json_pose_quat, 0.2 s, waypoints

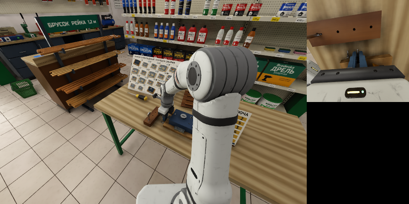R 502 58 13, 1 0 -100, 81 -59 1, 8. Base. Camera 9 148 563, 77 -2 -64, -3 -100 0
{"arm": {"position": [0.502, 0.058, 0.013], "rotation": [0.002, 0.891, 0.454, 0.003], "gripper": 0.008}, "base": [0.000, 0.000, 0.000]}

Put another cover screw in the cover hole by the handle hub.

{"arm": {"position": [0.503, 0.058, 0.035], "gripper": 0.000}}
